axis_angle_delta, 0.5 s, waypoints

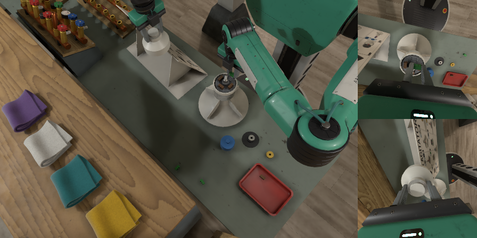R 446 -313 362, -1 1 -100, -100 8 1, 51. L 325 -39 263, -1 1 -100, -5 100 1, 21. Camera 757 266 1076, -19 -35 -92, -72 68 -11

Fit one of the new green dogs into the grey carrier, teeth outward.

right position: 0.0 0.1 0.0; rotation: -0.89 -0.02 0.45 0.1; gripper: 4.1
left position: -0.1 -1.2 -3.2; rotation: -0.47 0.08 -0.88 0.8; gripper: 0.0
